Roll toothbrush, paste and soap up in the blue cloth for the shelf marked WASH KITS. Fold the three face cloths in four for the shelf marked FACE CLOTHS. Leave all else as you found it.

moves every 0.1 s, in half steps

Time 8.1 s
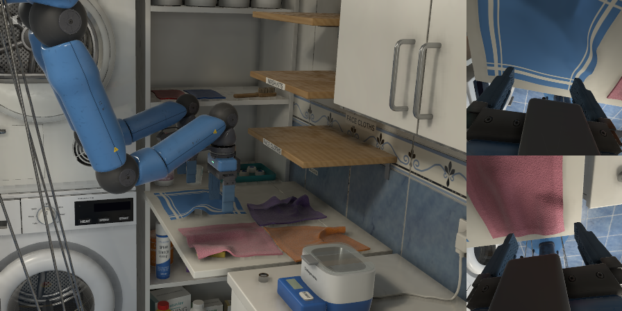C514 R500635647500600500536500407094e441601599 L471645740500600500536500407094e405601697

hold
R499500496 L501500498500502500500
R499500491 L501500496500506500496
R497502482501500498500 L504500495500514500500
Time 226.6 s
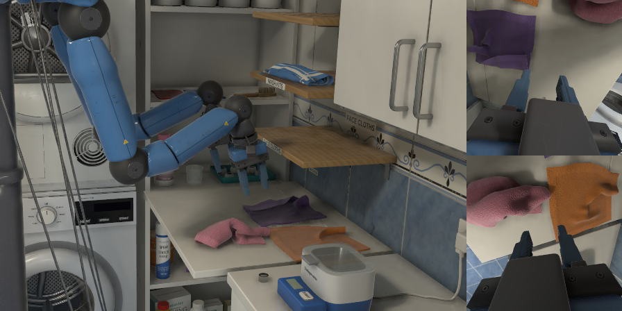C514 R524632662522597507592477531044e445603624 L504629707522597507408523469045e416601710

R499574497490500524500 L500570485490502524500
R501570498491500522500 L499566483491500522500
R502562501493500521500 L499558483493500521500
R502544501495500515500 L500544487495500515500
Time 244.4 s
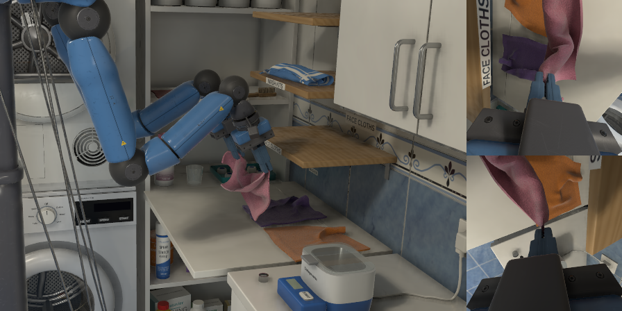C514 R530611652541590513585457529003e445603621 L513612692542590512417543465006e421598703

R500462513503500490500 L517456524510506495500
R501464511502500492500 L514460521508506494500
R500474506502500494500 L512468516506504495500
R501482504 L507478511505504497500
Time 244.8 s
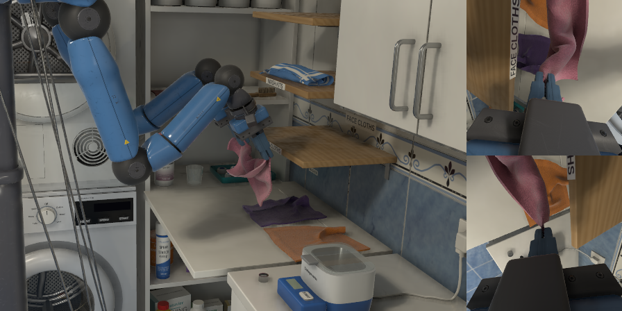C514 R530604654546587515583451528003e446603622 L516604696546588516418548470006e424597703

R499492502501500498500
L500498500
hold
hold
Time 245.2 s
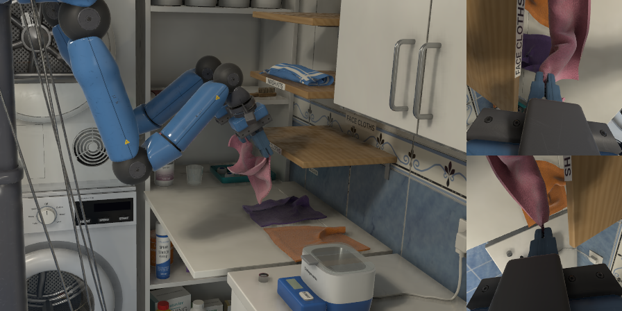C514 R530602655547587515582450528003e446603623 L516602697547587516418549472006e425596703

hold
hold
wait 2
B493498500
B479495500
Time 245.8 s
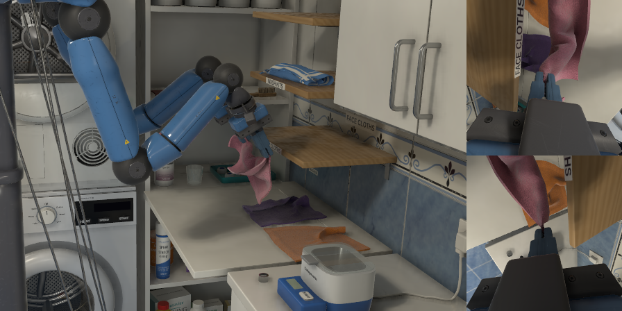C514 R530602655547587515582450528003e445603622 L516602697547587516418549472006e424596702

B464491500
R488492492 B454488500
B451486500
B455488500
